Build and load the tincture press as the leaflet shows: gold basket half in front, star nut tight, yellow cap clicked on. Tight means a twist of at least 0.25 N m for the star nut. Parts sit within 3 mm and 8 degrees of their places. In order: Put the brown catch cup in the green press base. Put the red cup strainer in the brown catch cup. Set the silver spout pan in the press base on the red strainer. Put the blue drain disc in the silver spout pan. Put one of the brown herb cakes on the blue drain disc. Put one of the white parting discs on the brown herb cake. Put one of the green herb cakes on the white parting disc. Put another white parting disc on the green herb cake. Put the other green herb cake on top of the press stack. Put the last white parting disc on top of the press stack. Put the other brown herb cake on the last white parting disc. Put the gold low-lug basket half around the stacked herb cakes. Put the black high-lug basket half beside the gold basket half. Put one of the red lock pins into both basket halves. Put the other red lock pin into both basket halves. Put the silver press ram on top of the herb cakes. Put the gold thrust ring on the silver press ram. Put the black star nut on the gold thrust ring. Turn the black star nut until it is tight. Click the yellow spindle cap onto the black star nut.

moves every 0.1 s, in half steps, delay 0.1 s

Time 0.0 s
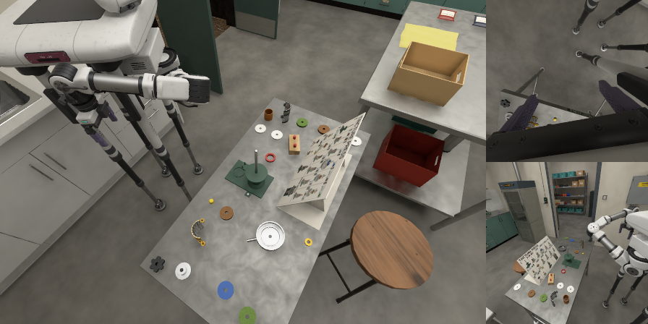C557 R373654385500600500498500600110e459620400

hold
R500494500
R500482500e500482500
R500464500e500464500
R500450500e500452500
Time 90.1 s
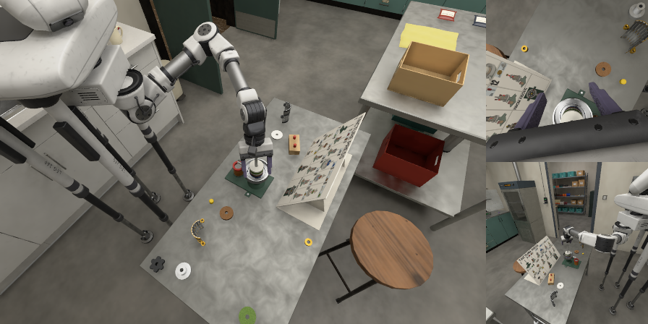C557 R508679346505591459401500489077e472611450

R491530393506506499500
R489536394504506500500
R490542396502506499500
R490542396500504500500
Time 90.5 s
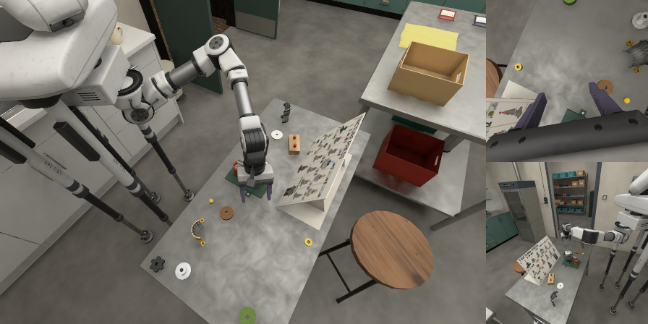C557 R506686324502593463400500493077e482613429

R490544396496504500500
R490546396495504498500
R490546396493504499500
R489544394491504500500
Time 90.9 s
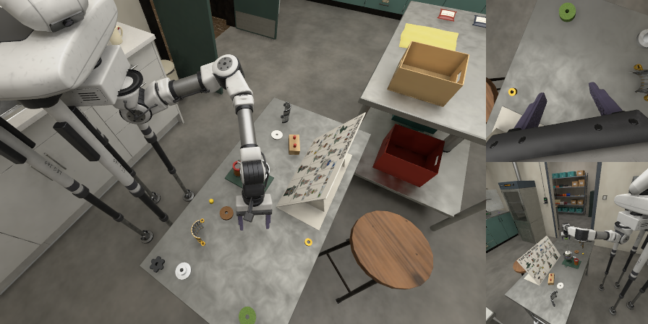C557 R504696302502592461400500496077e487621409

R490548396491504500500
R490546396488504499500
R489546394488504497500
R489544394486504498500
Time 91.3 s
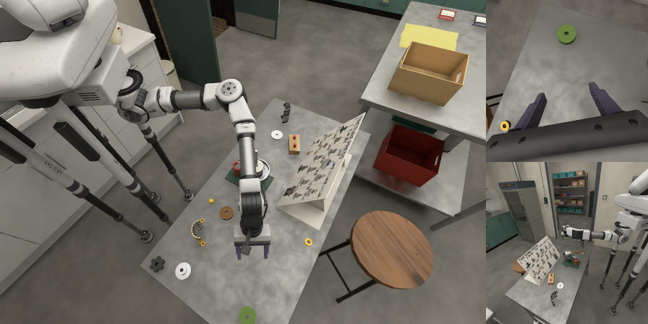C557 R501705281500589455400500500077e488631391

R489542394484504499500
R491540393482504500500
R490540392482504500500
R490538396482504500500
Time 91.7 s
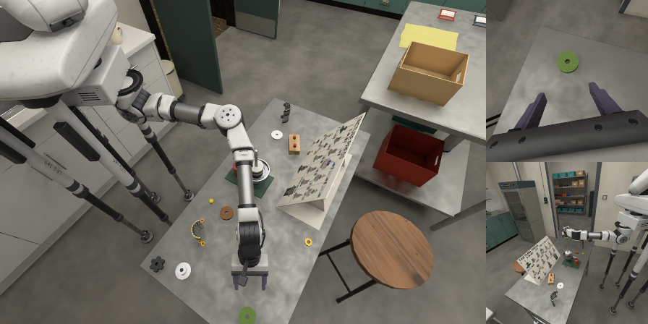C557 R498714259498585447400500503077e484643374

R491530413485502501500
R495520436487502500500
R500510464
R503504488
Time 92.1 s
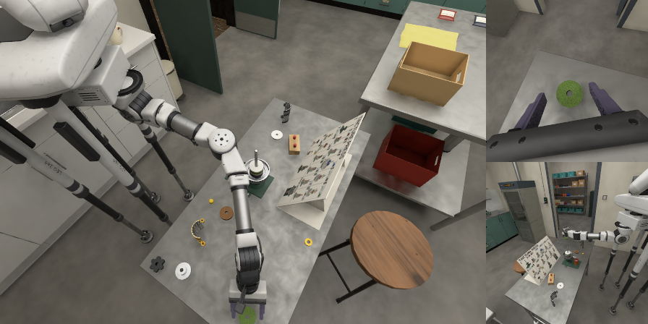C557 R496720242497579439400500505077e478652363

hold
hold
hold
hold
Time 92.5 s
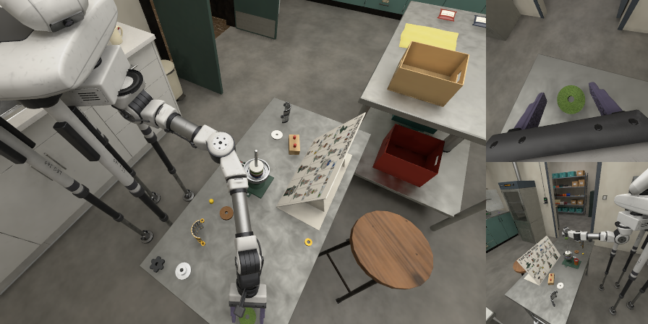C557 R497721242497579439400500505077e478652363

hold
R501498502
hold
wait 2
R498520501
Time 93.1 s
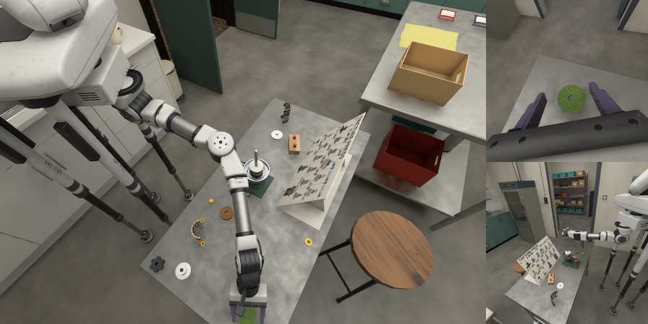C557 R497720242497579439400500505077e478652364

R496536502
R496544502
R498536501
R500522500
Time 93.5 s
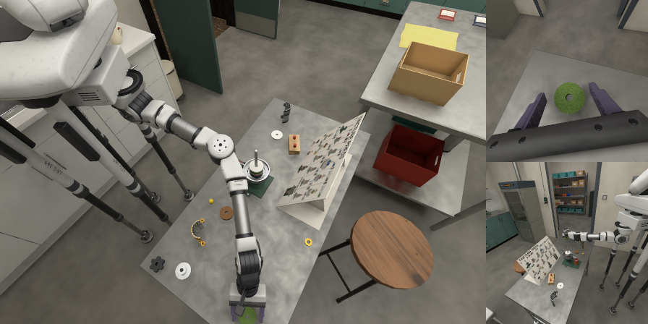C557 R496727242497579439400500505077e477656363

hold
R500500500
R498500501500500500471
hold
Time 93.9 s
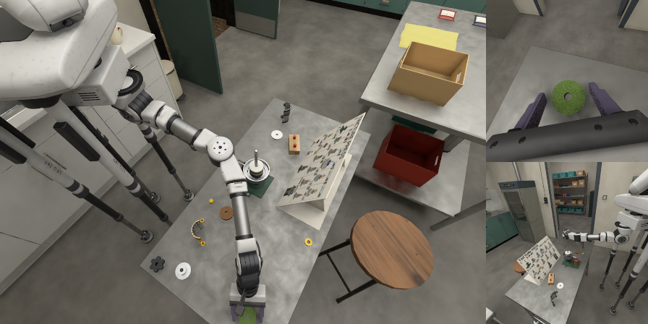C557 R496729242497579439400500505077e477657363

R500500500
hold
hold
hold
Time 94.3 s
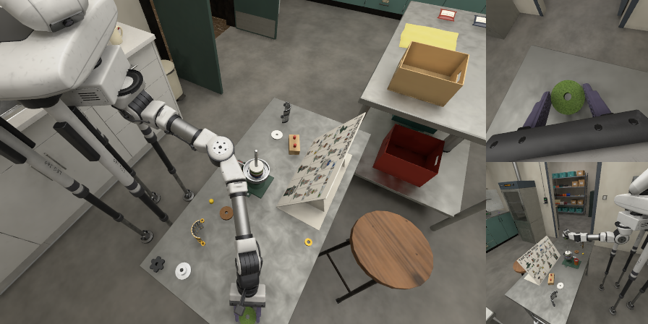C557 R496729242497579439400500505057e477657363

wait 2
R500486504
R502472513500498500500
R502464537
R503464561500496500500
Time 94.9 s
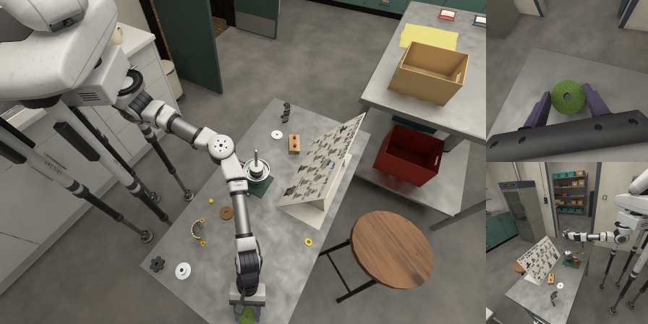C557 R496725244498579439400501504057e480653367

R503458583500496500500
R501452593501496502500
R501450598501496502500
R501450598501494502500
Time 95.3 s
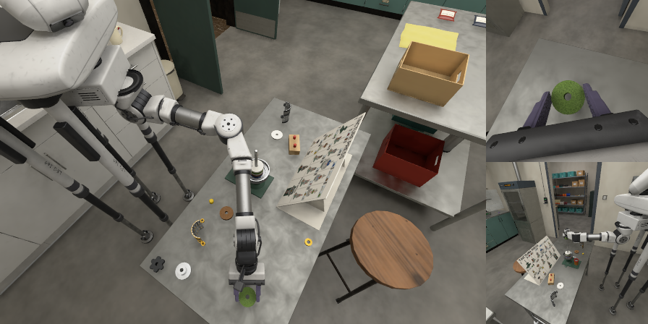C557 R497716261500579438400500501057e487642386

R501450598500494500500e512434594
R501448598500496500500e505436593
R501448598503496501500e499446594
R502448597501494502500
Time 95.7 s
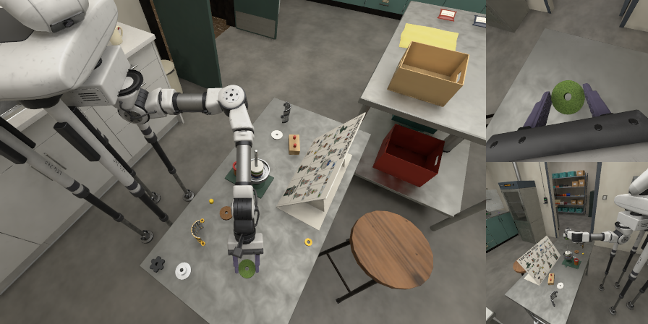C557 R497705281502578438400501497057e489629406

R502448595500494500500
R501448598500496500500
R500446596501496502500
R501448598501496502500
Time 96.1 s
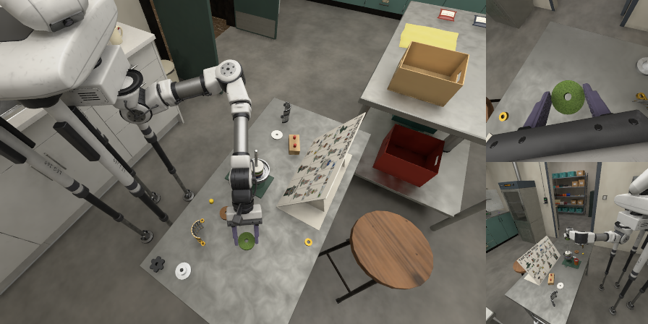C557 R497695301505578438400501493057e485621426

R502448597500494500500
R501448598500494500500
R500448596
R501448598501496502500
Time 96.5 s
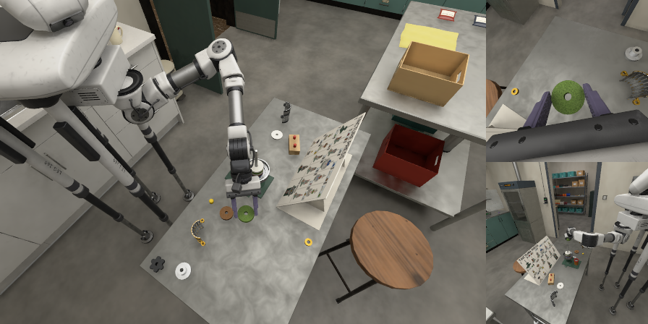C557 R497684321507579439401500489057e476615446

R502450597500494500500
R502450597500494500500
R501450598500496500500
R501450599500496500500
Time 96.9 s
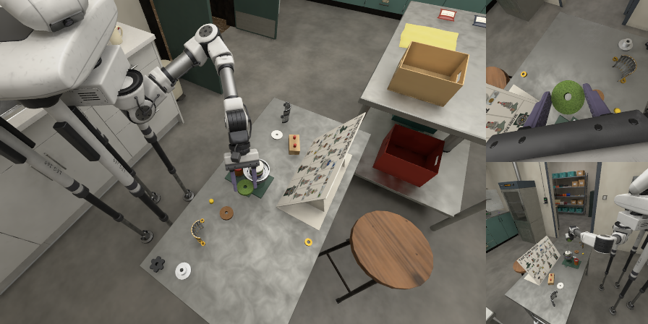C557 R497673341510579439401500485057e462613464

R501452599500496500500
R501454599501496502500
R501458598501496502500
R502466590500496500500
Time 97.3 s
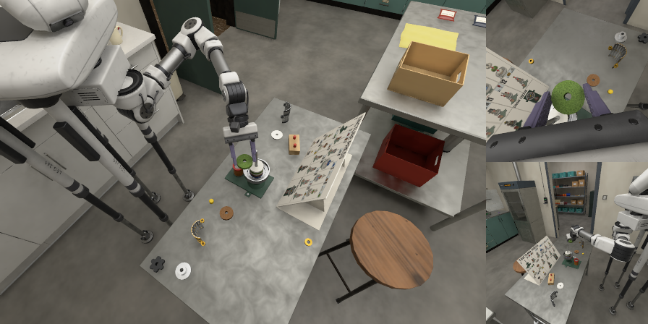C557 R498664362512579440402500481057e446615479

R501482571500496500500
R502496546
R502502521
hold
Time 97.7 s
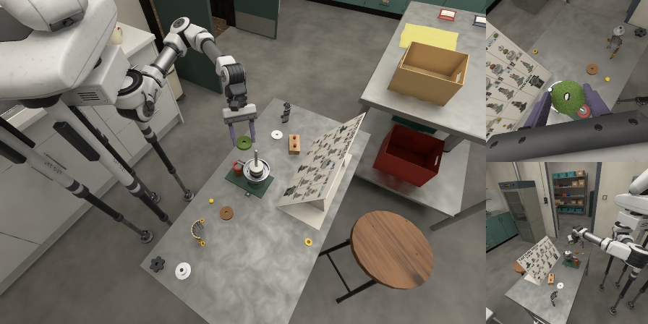C557 R498661375513579440402500479057e438618484

hold
hold
R520500490
R537500480
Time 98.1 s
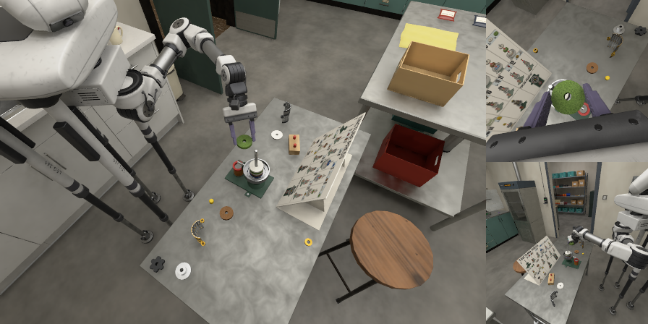C557 R499661375513579440402500479057e439618484

R544502476
R539506479499498498500
R531510485
R523514487
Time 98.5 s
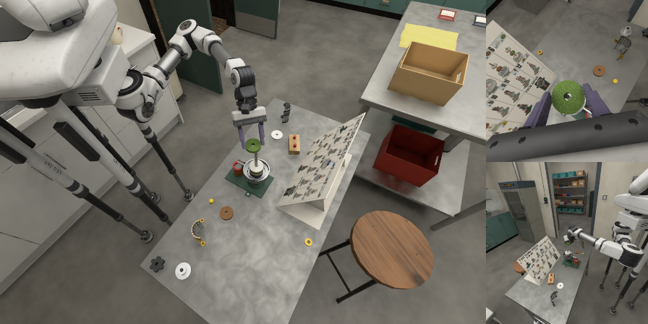C557 R507662370513579440402500479057e446618479

R514518493
R505522497498500501500e505504497
R500524500
R498528501
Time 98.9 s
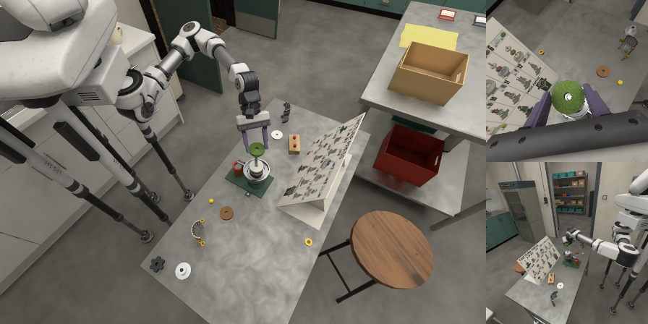C557 R509667369513578439402500479057e448620479

R500540500
R502556499
R502570499
R503578501
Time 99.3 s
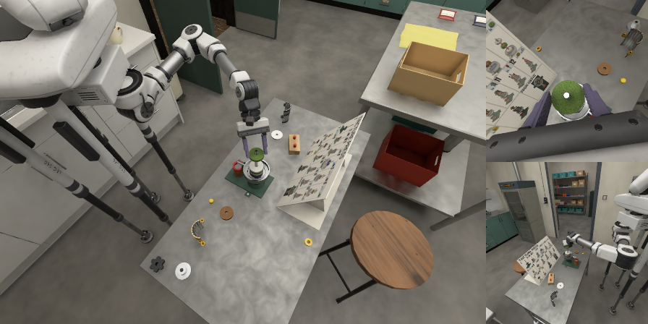C557 R508678369513578439402500479057e449624479

R503572501
R503560501
R503544501
R503530501502500499514
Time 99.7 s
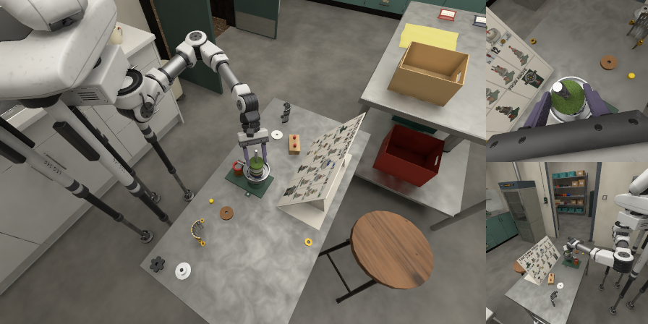C557 R508690369513578439402500479057e450630479

R503516501502500499510
hold
hold
hold
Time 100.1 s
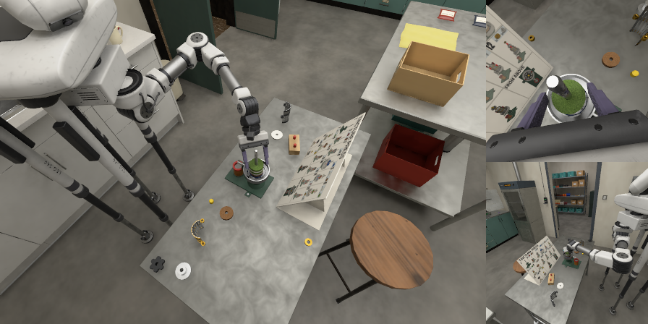C557 R509693369513579440402500479071e451630479

hold
hold
hold
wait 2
R498482501500498500500
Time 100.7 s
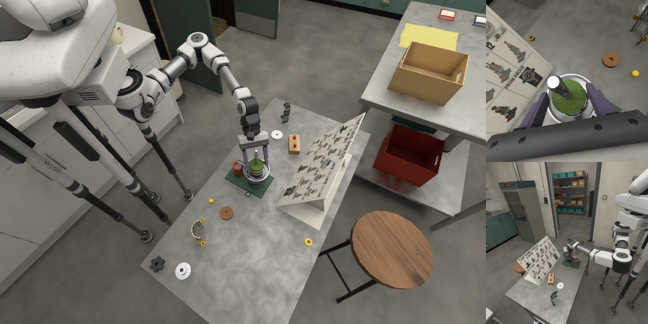C557 R509692369513579440402500479067e451630479

R500464504500496500500
R501458524500490500500
R503466547500480500510
R513480572500472500500
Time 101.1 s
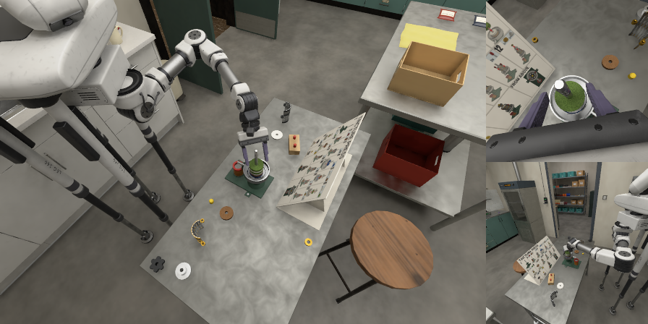C557 R509686373516579440403500474067e446625481

R521494585500466500500
R532510593500462500500
R537522595500462500500
R541532594500462500500
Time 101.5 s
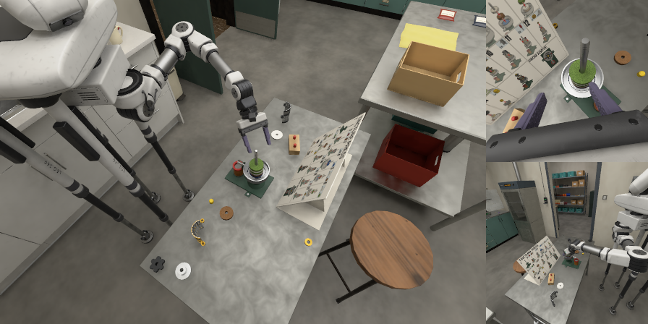C557 R514685390531579446413500451077e433622487

R544540590500462500500
R545546587500460500500
R544548586500460500500
R545552583500462500500
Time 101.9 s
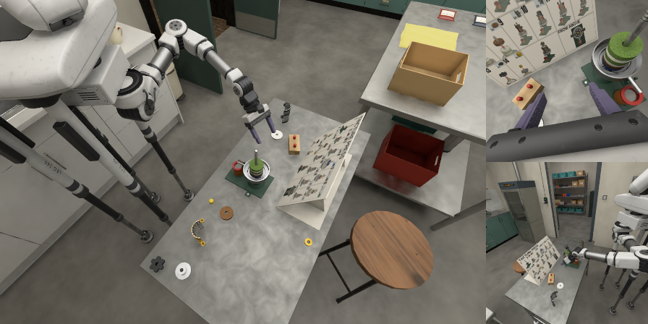C557 R523694409544578456430500429077e429621489

R544556581500462500500
R543560579502460499500
R543562575502460499500
R541566571501462502500
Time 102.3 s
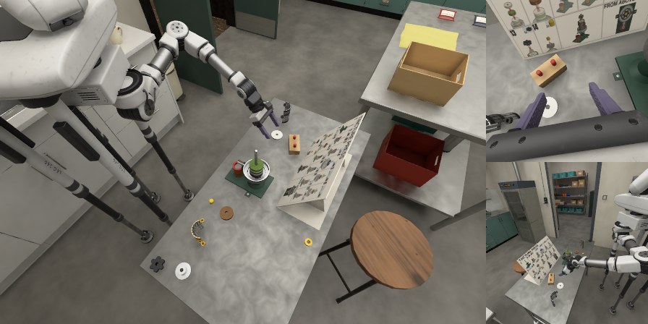C557 R531706426554578470452500412077e430626489

R539568566501462502500
R529562550502468499500
R517550532502476499500
R507528514500486500500
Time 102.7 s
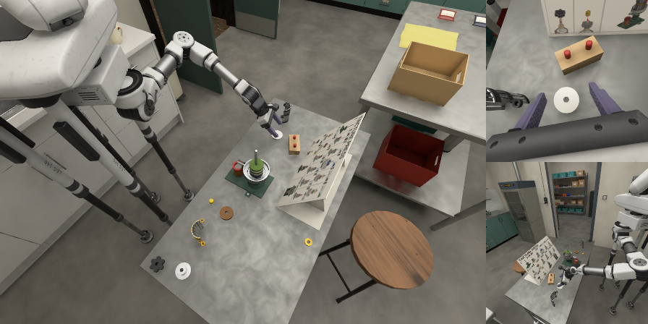C557 R538719437559579484474500403077e432638490

hold
R500500500
hold
hold
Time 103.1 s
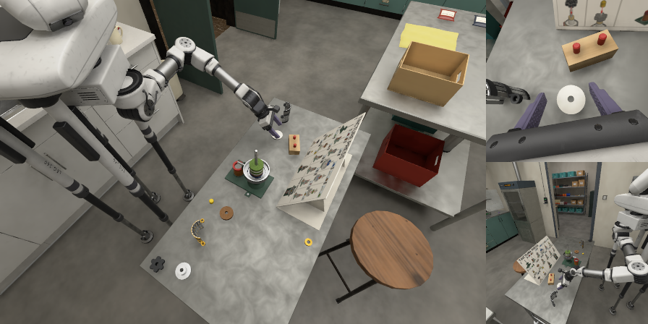C557 R539721438560579486478500402077e432640490

hold
R499500498
hold
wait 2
R497516499
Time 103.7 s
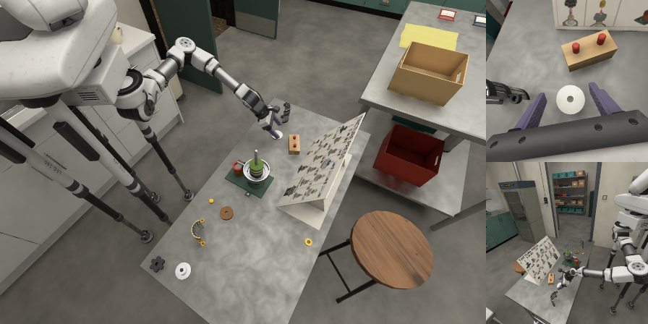C557 R539721438560579486478500402077e432640490

R495530498
R497536499
R500530500
R500518500
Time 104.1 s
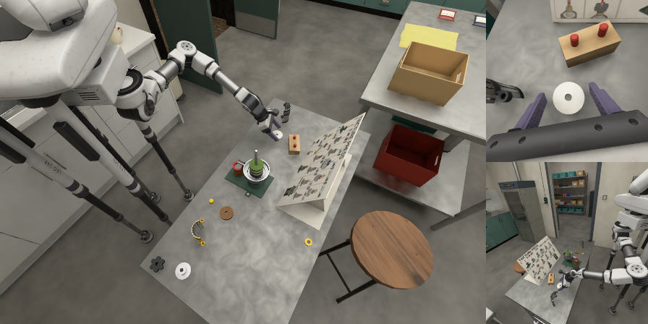C557 R538728438560579486478500402077e432645489

hold
hold
R500500500500500500471
hold
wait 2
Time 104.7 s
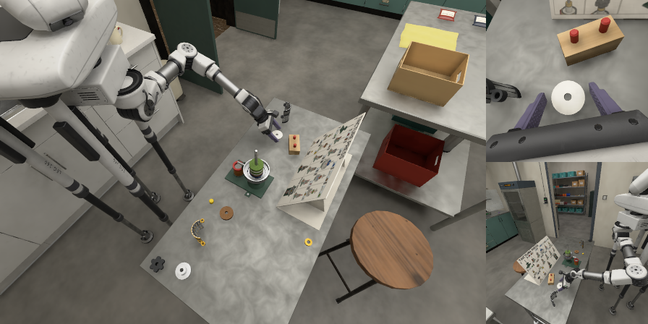C557 R538728438560579486478500402071e432646489

hold
hold
hold
hold
R498478496500504500500
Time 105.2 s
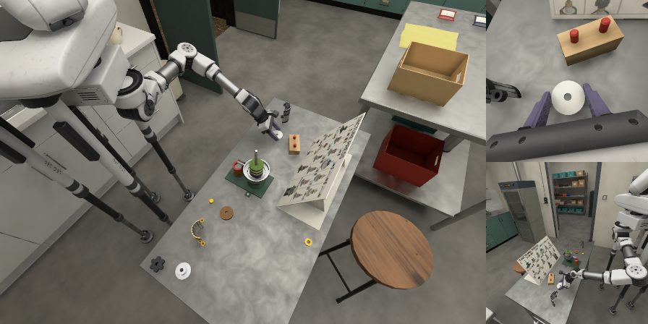C557 R538728438560579486478500402057e432646489

R495454489500508500500
R487432473500516500500
R478420455500524500500
R472412442500530500500e496412495
